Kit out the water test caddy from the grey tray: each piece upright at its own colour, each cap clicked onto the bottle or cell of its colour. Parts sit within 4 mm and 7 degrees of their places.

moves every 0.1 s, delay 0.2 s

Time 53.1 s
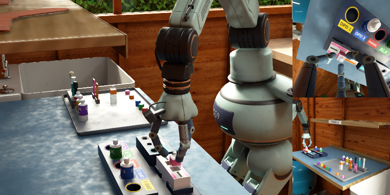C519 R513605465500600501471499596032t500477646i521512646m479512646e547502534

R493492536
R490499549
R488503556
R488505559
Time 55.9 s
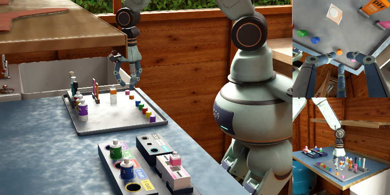C519 R481614632500600499470501596032t500476646i521512646m479512646e531484610

R496512518
R498508508
hold
hold
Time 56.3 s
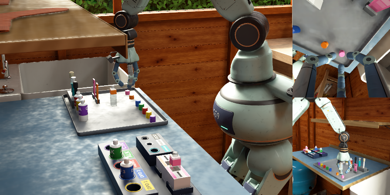C519 R479618641500600500470500595032t500476646i521512646m479512646e527488615

hold
R499506499
R498512498
R499515499
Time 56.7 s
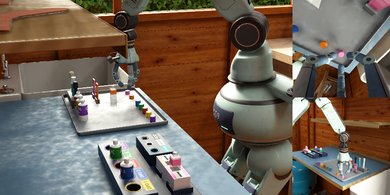C519 R479619641500600500470500596032t500476646i521512646m479512646e527488615

R500513500
R500508500
hold
hold
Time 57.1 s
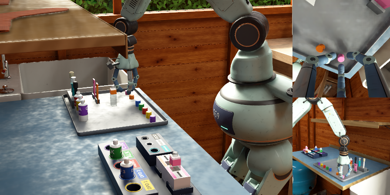C519 R479624641500600500470500595032t500476646i521512646m479512646e524491616

hold
Rt500504500i497498500m504498500
hold
Ri497498500
Rt500504500i497498500m504498500
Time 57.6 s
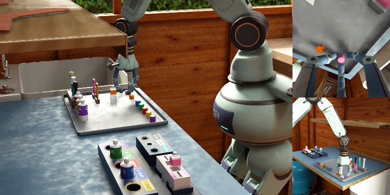C519 R479624641500600500470500595027t500479646i519511646m481511646e524491616

Ri497498500m504498500
Rt500504500i497498500m504498500
Rt500504500i496498500m504498500
Ri496498500m504497500
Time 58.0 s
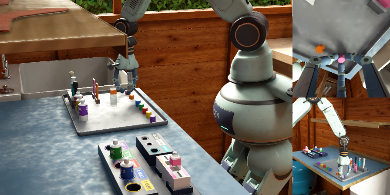C519 R479624641500600500470500596019t500483646i516509646m485509646e524491616

Rt500499500i496498500m499500500
Rt500503498i496497497m505497497
Rt500508496i491495495m510494494
Ri492495495
Ri493496496
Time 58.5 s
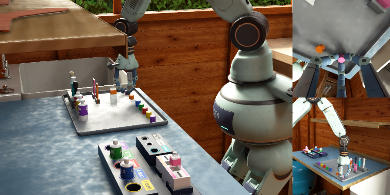C519 R479624641500600500470500596015t500484646i513508646m486508646e524491616

hold
hold
R501490497m509494495
R502481491
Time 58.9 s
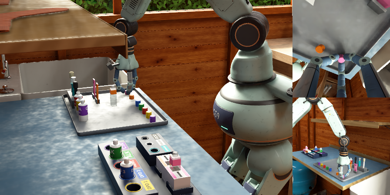C519 R479624641500600500470500596014t500485646i513507646m487508646e524491616

R505479476
R508482461
R510487450
R511491443
